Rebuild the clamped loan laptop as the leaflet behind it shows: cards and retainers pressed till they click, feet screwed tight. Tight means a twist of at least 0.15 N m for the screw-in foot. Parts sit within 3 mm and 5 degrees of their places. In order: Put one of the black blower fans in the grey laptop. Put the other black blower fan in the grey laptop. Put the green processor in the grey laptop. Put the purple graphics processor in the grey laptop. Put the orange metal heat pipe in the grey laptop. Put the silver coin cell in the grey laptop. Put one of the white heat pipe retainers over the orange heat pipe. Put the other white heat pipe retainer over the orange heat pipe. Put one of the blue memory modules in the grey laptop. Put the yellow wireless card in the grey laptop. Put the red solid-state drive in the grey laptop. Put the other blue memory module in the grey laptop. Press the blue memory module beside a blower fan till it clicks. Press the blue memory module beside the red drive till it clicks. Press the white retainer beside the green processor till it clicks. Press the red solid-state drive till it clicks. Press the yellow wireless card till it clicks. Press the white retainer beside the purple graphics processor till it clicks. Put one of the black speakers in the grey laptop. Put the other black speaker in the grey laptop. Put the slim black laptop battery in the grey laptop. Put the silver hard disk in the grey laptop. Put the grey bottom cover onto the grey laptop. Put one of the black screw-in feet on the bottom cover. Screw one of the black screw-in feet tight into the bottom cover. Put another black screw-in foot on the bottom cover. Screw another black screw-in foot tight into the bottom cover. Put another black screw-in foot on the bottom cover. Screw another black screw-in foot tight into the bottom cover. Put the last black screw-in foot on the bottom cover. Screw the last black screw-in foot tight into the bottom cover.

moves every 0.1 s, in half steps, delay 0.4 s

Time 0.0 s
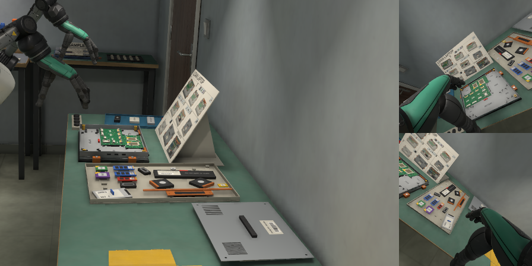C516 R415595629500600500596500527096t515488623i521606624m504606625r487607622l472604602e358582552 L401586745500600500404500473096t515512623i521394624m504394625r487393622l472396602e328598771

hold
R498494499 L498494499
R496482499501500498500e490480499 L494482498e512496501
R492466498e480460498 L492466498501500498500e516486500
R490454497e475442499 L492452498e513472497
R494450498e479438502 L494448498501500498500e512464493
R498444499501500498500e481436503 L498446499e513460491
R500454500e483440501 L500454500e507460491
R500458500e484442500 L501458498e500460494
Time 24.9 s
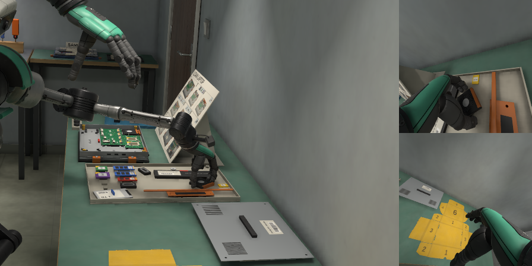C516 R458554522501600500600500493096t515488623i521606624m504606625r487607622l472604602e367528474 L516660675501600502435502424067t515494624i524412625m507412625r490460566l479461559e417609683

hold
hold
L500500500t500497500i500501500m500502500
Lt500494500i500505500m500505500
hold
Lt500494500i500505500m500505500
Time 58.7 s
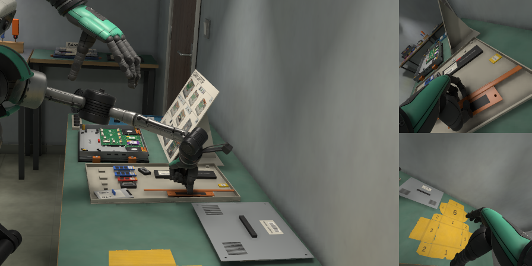C516 R458554522501600500600499493096t515488623i521606624m504606625r487607622l472604602e367528474 L504663655501600501523501403001t519464605i521440608m506456569r490460561l479460555e433606665

L499460502
L496452505500504500500t501488494i499512494m500499498r499499499l500499499
L491446516500510500500
L479452544500520500500t503487492i501513493r500499499e471474558
L465462573499528502500e448472583
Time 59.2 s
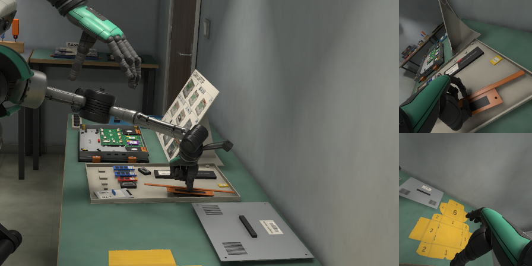C516 R458554522500600500600500493096t515488623i521606624m504606625r487607622l472604602e367528474 L504660655500600501523501403000t518462605i521442607m506456564r490459557l479459552e433605666

L452478597499536502500t502485491r500498499e423476597
L446490610500542500500e401476599
L443498615500548500500t501489494i499510495e385474592
L443500615500552500500e378464580
L445500615500556500500t499502502i497499502m500501512r500503510l501503508
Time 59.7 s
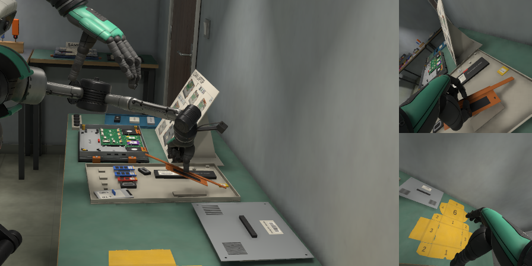C516 R458554521500600500600500493096t515488623i521606624m504606625r487607622l472604602e367528474 L500648664500600501509501400000t518463607i521443608m506455562r490458556l478458551e427599678

L443502615499556502500t500501501i498500501
L445498613500556500500t501495497i499505497m500500507r500502506l501502505
L464496575498538499500t502489493i502511493m500500498r500499498l500499498
L486496529t502487492i502512492r500500497l501500497
L499500504500502500500t501492496i501507497m500500497r500500497l501500497
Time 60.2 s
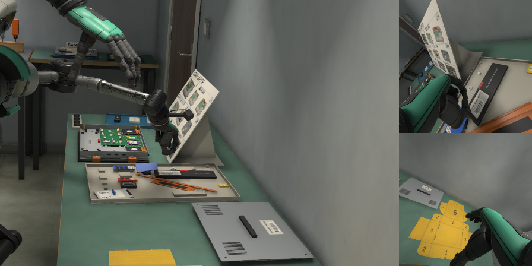C516 R458554522500600500600500493096t515488623i521606624m504606625r487607622l472604602e367529474 L485647694500600501464501407000t518458605i521447607m506456565r490458558l478459553e397590701

Lt500497498i500502499m500500497r500500497l501499498
Lt500500499i500499501m500500497l500500498
Lt500500499i500499500m500500497r500499498l500499498
Li500499500
L503500490t500507502i499493501m500500501r500500501l500500501
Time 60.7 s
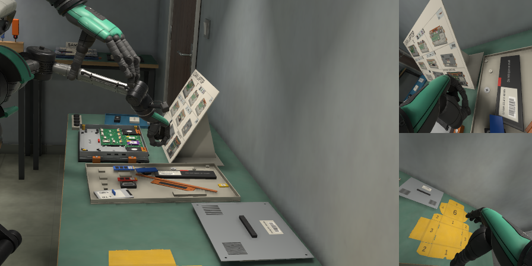C516 R458554522501600500600499493096t515488623i521606624m504606625r487607622l472604602e367529474 L478647710500600500440500420000t518458605i520448606m506457570r490459562l479461556e380584705

L508500477t499518504i498481502m500500502r499500504l500500503
L515502461500496500500t498524503i497476501m500500507r500501504l500501503
L525502442500490500500t498519501i498481500
L533504420500484500500t499511499m500500505r500500502l500500502
L540506403500480500500t500504499i499497500r500500502l500500502
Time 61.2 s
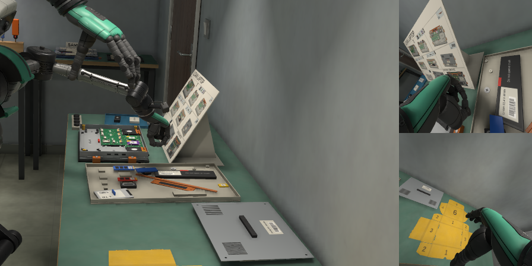C516 R458554522501600500600499493096t515488623i521606624m504606625r487607622l472604602e367528474 L478647709500600501440500420000t517460605i519445607m507456566r490459559l479460553e380584705

L544510394500478500500i499500500r500500502
L544514394502476501500i500501500r500500502l500500502
L536526410502480501500r500500502
L525540434500486500500l501500501e558526462
L512542464500492500500
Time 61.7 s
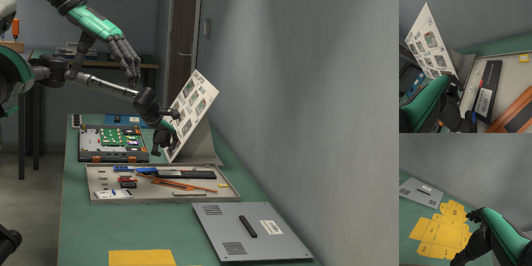C516 R458554522501600500600499493096t515488623i521606624m504606625r487607622l472604602e367528474 L484648695500600500448500415031t515485608i516420609m506457573r490460563l478460557e393590702

L506534485501496498500
L501524498
L500512500
hold
hold
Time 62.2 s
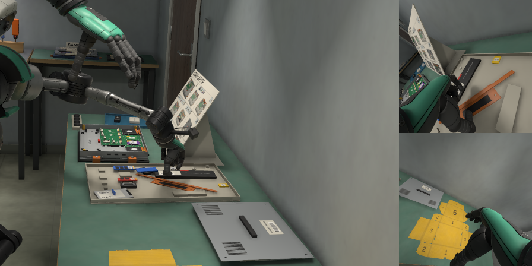C516 R458554522501600500600499493096t515488623i521606624m504606625r487607622l472604602e367528474 L493656671500600501464501407032t516485608i516421609m506457574r490460566l479460559e411598692

hold
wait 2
L498508499
L498518499
L499524498
L499524498498500499500
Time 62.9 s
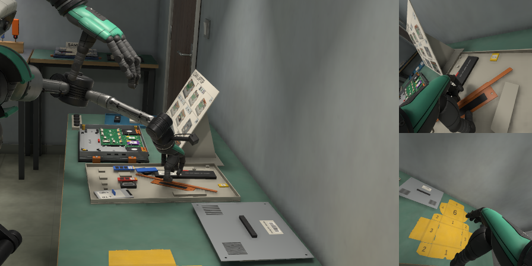C516 R458554522501600500600499493096t515488623i521606624m504606625r487607622l472604602e367528474 L493659671501600501464501407032t516485608i516421609m506457574r490460566l479460559e412599691

L498518499
L500510500
L500506500
hold
hold
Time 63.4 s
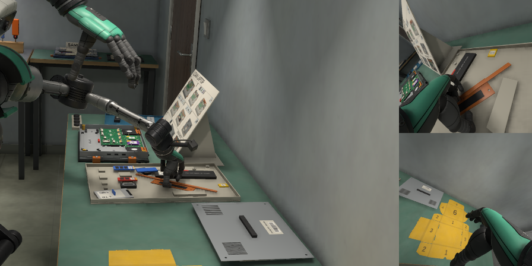C516 R458554522501600500600500493096t515488623i521606624m504606625r487607622l472604602e367528474 L493664671501600500464501407032t516485608i516421608m506457574r490460566l479460559e412601691

hold
hold
Li499500500
hold
L498504499t501500500
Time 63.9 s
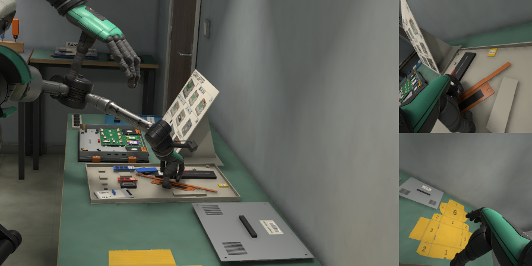C516 R458554521501600500600499493096t515488623i521606624m504606625r487607622l472604602e367528474 L493665671501600500464501407031t515485607i516421608m506457574r490460566l479460559e412601691

L498502499t501498500i500502500
L500500500t501495499i501505500
hold
L500500500t501496499i501505500
Lt500496500i500505500
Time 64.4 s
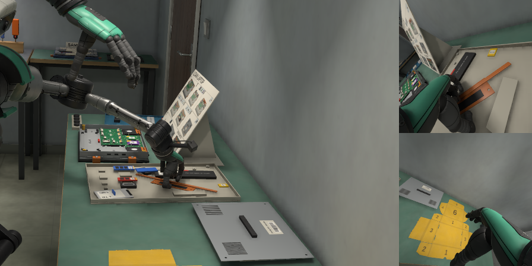C516 R458554522501600500600499493096t515488623i521606624m504606625r487607622l472604602e367528474 L493665671501600500464501407031t516485607i516421608m506457574r490460566l479460559e412601691

Lt500498500i500502500
Lt500497499i501505498m500500499r500500499l500500499
Lt501491497i502510496m500500497r500500497l500500497
Lt501486496i503514494
Li502514494m500500497r500500497
Lt501485496i502515494m500500497r500500497l501500498
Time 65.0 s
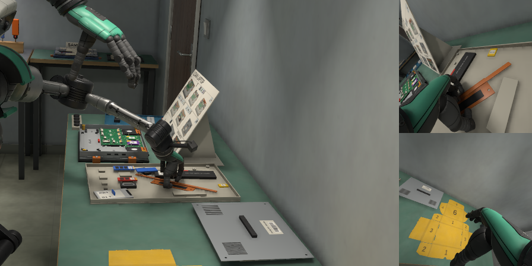C516 R458554522501600500600499493096t515488623i521606624m504606625r487607622l472604602e367528474 L493665671501600500464501407024t516480607i516427608m506457574r490460566l479460559e412601691

Lm500500497l501499498
Lm500500497r500500497l501499498
Lm500500497r500500497l500500498
hold
Lm500500497r500499497l500500498
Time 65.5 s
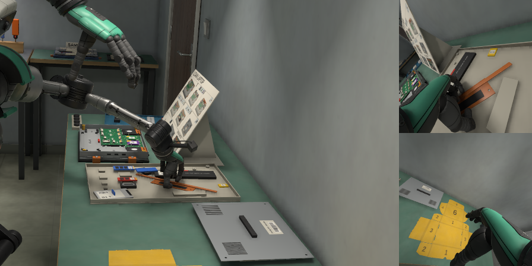C516 R458554522501600500600499493096t515488623i521606624m504606625r487607622l472604602e367528474 L493665671501600500464501407024t517480607i517427608m507457570r490460562l479460556e412601691

L500502500
hold
Lm500499498r499499499l500499499
hold
hold
L500492500m500499500r500498499l500499499
